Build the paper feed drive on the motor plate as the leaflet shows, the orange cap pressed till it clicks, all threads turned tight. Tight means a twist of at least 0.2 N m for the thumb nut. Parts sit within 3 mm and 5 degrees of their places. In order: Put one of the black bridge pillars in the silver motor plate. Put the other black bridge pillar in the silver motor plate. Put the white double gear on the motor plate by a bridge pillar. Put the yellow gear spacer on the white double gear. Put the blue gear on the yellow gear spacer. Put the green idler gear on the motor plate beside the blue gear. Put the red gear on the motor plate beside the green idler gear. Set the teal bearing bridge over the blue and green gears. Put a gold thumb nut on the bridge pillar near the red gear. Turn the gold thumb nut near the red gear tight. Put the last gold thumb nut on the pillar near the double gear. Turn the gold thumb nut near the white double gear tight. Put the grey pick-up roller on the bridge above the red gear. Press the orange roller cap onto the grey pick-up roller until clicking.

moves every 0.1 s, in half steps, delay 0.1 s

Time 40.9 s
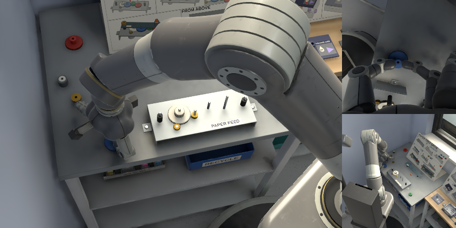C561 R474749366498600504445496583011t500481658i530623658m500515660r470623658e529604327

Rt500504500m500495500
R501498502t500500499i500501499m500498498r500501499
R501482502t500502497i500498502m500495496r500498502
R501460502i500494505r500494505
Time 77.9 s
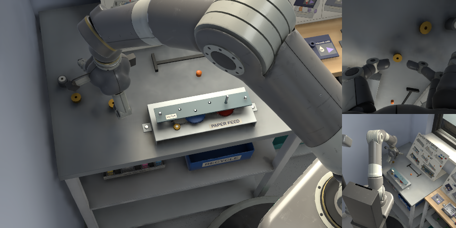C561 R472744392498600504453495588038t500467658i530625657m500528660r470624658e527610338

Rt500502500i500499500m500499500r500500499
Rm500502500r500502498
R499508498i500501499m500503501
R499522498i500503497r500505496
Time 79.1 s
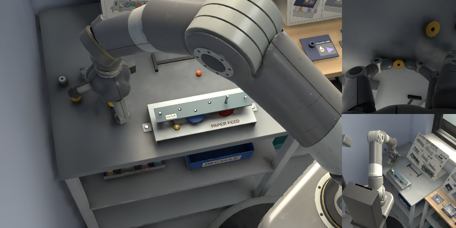C561 R472751392498600504453495588025t500474658i530620661m500522660r470623659e525613340

Rt500499499m500499499
R500490500t500501499i500502498m500497498r500499501
R500470500t500501498i500498502m500496497r500495504
R503444501500498500500t500503499i500496503m500495498r500492506
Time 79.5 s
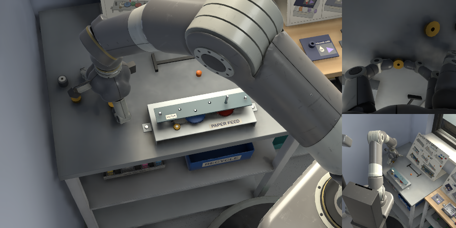C561 R472751392498600504453495588023t500474658i530619662m500521660r470623659e525613340

R506420499i500495503r500492506
R519410498498496501500t500503499i500496503r500492506
R540412498500490500500i500493505r500492505
R564428501499486498500t500503499i500492505r500492505
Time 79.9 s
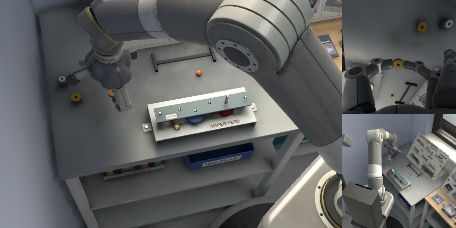C561 R474735392497600504451495587022t500475658i530613666m500520659r470614666e532604336

R582452499499482498500i500495503
R596474500499480498500i500497502r500494503
R602490500499478498500i500496502r500494503
R604498499499476498500
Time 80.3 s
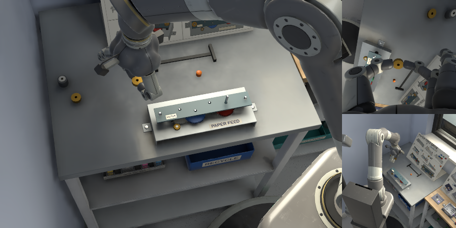C561 R491723392496600504440494580021t500475658i530607670m500520659r470605671e548593334

R601500498499476498500
R601500498499478498500t500503499i500497501m500495499r500498501
R604500499499478498500
R604500499499478498500
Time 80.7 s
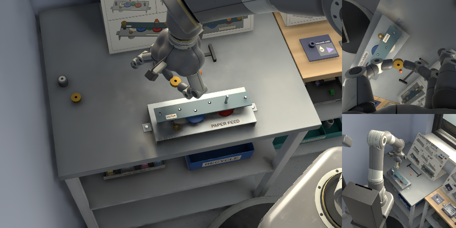C561 R513723391496600503427495568021t500475658i530602673m500520660r470601673e562586333

R602500500499478498500
R602500500499478498500
R601502498499476498500
R595514498499478498500
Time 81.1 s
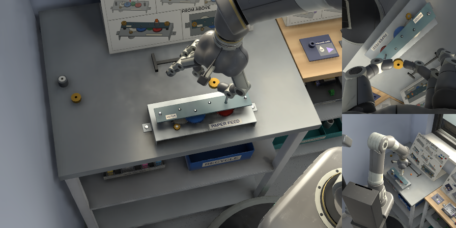C561 R536723391495600503416495554021t500475658i530600673m500519660r470600674e574582331

R581532500499482498500
R556542500499488498500
R528540499
R508528499
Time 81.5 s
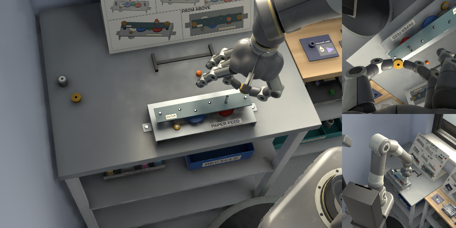C561 R554729390495600501409495541021t500475658i530600673m500519660r470600674e578582332

hold
hold
hold
hold
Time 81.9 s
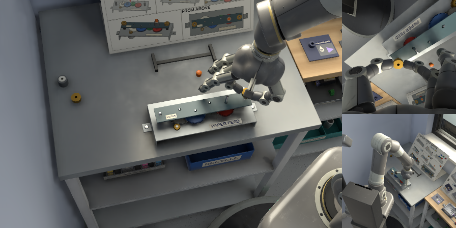C561 R555733390496600501409495541021t500475658i530600673m500519660r470600674e576583335

R500506500
R500510500501500502500
R500510500
R500508500501500502500
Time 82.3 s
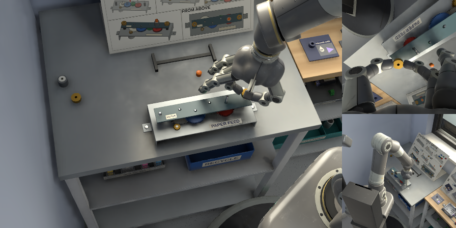C561 R555734390495600502409495541021t500475658i530600673m500519660r470600674e576583336

R500508500
R502508499
hold
R500500500
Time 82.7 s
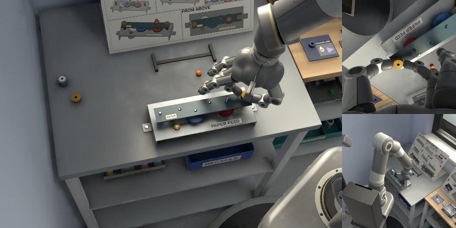C561 R555736390494600502409494541021t500475658i530600673m500519660r470600674e575584337

hold
hold
R500500500499538498500t500505499i500499500m500492496
R501502502498576496500t500506498i500498501m500490495r500498501e471502488
R500502500499594498500i500497502r500496502
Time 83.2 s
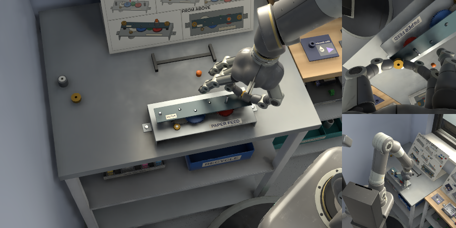C561 R555736390495600502415495552020t500476658i530600674m500519660r470600674e574584337

R500500500502598499500i500496502
R500500500500600500500r500497502
R500500500500600500500m500491496r500498501
R500500500500602500500
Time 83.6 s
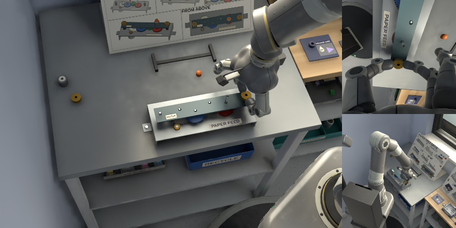C561 R555736390498600504472496596019t500476658i530596675m500519660r470596675e568584334

R500500500500606500500t500504498m500492496
R500502500499606498500t500503499m500495498
R499500498499602498500t500501500m500499500
R499500498500574500500t500499500m500501500r500501500
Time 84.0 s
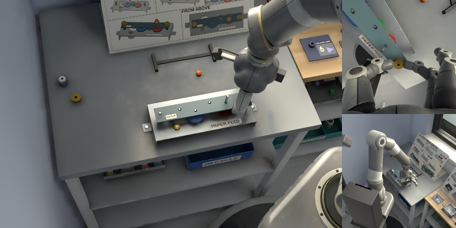C561 R555736390502600503549496587020t500476658i530595676m500519660r470595676e561586331

R500502500500500500500t500497500m500502500
R500502500500434500500t500496500m500502499
R500500500500400500500
R500498500500392500500t500499500
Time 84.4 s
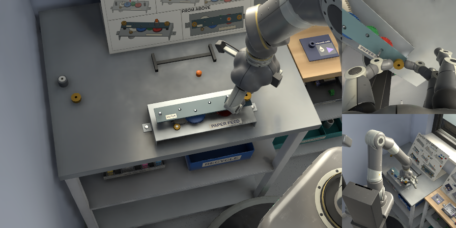C561 R555736390503600503556496583025t500474658i530595676m500522660r470596676e560587331

R500500500500394500500i500502499m500502500r500501499
R500500500501398502500i500514492r500515492
R500500500500400500500i500520489r500520488
R500498500500400500500i500518489r500521486
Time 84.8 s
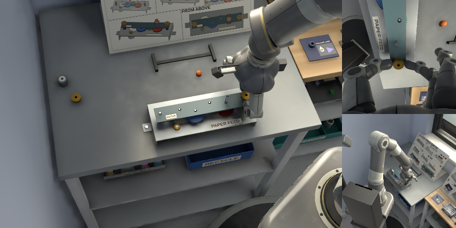C561 R555736390499600504478496597028t500473658i530599674m500524660r470600674e568585334

R498500501500402500500t500502500i500517488m500498500r500516488
R500500500500408500500t500505499i500507494m500493498r500506495
Rt500505500i500508494m500495500r500506495
R500500500500526500500t500501500m500499500r500503497e489500494
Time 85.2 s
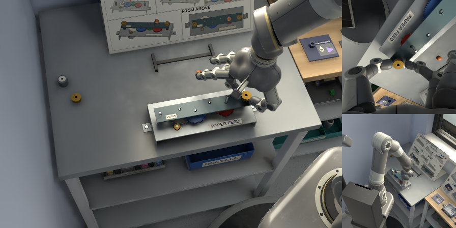C561 R555736390497600503418496556025t500474658i530621660m500522659r470622660e573584337

R501500502500578500500t500503498i500499501m500495497r500499501
R500500500498596501500t500507496i500494505m500489494r500493505
R500500500500600500500t500508496i500491507m500487494r500493506
R500500500500600500500i500493506r500492506
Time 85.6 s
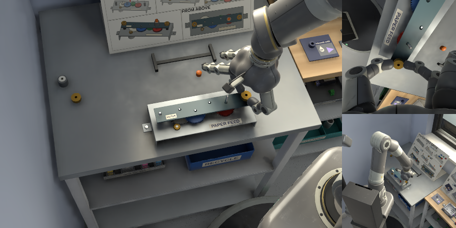C561 R555736390498600503449496586020t500476657i530619662m500519658r470621660e570584336

R500498500500602500500t500509496i500495504m500487494r500492506
R500498500500604500500i500497502m500488495r500492506
R500498500500606500500t500508497m500490496r500494504e456510480
R500500500500602500500t500503499i500500499m500495498r500500499
